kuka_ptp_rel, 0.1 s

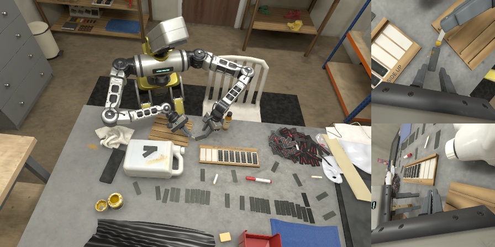R joints 74 22 -97 119 22 -60 120, 422 85 766, 59 55 -59, 11 -78 -61, 1. L joints 77 61 -84 113 -87 70 -31, 412 188 750, 5 -34 -94, -99 -15 0, 32. Torso joints 241. Base. Camera 1090 -158 1848, -56 18 -81, 25 97 4

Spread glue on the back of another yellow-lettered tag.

R: GRIP(0.2)
